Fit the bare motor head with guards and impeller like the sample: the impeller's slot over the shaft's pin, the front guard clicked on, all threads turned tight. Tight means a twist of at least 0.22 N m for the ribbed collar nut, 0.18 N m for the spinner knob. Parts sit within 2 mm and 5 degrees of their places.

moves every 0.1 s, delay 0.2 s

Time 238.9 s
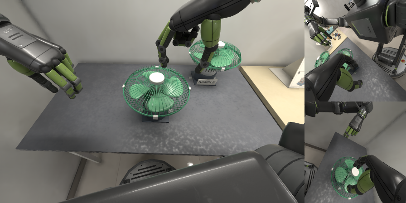C553 R518537305499600501407499537062t515508624i524585625m506586625r490540566l479539559e610518294 L444551298500600500402500522043t515482625i524424625m506425625r490460566l479461560e378546264

hold
hold
hold
hold
hold
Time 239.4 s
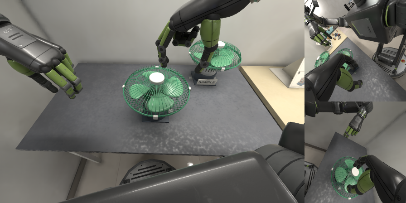C553 R517537305500600501407499537062t515508624i524585625m506586625r490540566l478539560e610518294 L444551298500600500402500522043t515482625i524424625m506425625r490460566l479461560e378546264

hold
hold
hold
hold
hold
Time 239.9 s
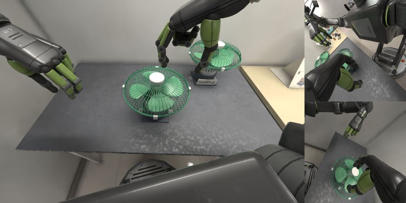C553 R517537305500600501407499537062t515508624i524585625m506586625r490540566l478539560e610518294 L444551298500600500402500521043t515482625i524424625m506425625r490460566l479461560e378546264

done
